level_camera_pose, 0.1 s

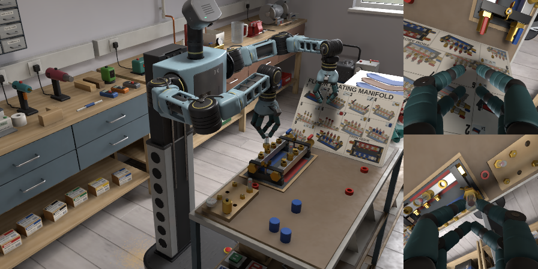R 217 673 1310, -1 100 -1, -94 -2 -34, 10, tips 19 -12 130, 19 14 131, -19 6 128, -19 -5 128. L 510 658 1580, 0 100 -1, -93 0 37, 15, tips 19 15 131, 19 -16 131, -19 -15 131, -19 16 131. Base. Camera 889, -1 46 89, 100 2 0
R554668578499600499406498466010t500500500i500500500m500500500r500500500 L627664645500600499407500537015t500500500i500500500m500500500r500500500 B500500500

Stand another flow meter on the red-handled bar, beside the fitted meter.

R570665589500600500443500418000t500512495i501480491m500490495r500510495 L627665645500600499407500537015
